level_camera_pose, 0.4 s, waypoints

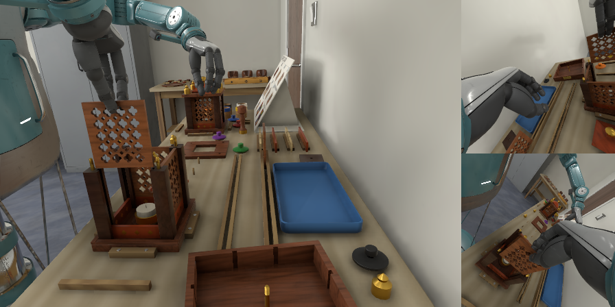R -182 74 458, 5 100 6, 1 -6 100, 1, tips 15 38 124, 24 55 125, 6 54 126. L -63 96 716, -1 93 -37, -69 26 68, 17, tips 15 -31 124, 24 -63 125, 7 -62 126. Base. Camera 1153, -2 34 94, 100 5 0
R455519365505600506501494600001t500500500i500500500m500500500 L484524429499593463431526568017t500500500i500500500m500500500 B500500500

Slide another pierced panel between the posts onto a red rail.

R455521364506600506502494600000t501513496i498493498m499492496 L484524429499593463431526568016
